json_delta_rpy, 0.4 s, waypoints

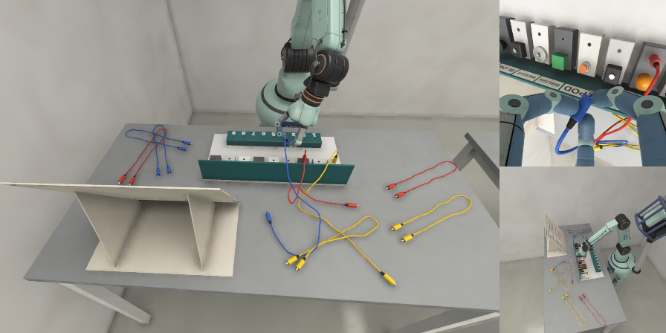R 391 -129 165, 8 -36 -93, 55 79 -26, 16, tips 0 -14 132, 17 11 143, -9 10 133. Base. Camera 951 -306 688, -67 6 -74, 11 99 -2

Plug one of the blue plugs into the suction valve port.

{"arm": {"position": {"x": -27.0, "y": 15.7, "z": -55.8}, "rotation": {"roll": -2.0, "pitch": -7.1, "yaw": -9.9}, "grip": 0.00, "thumb": {"thumb_x": 0.0, "thumb_y": 5.0, "thumb_z": -2.9}, "index": {"index_x": -8.2, "index_y": -7.3, "index_z": -5.3}, "middle": {"middle_x": 3.8, "middle_y": -6.9, "middle_z": -3.9}}, "base": {"forward": 0.0, "left": -0.1, "turn_left": 0.0}}
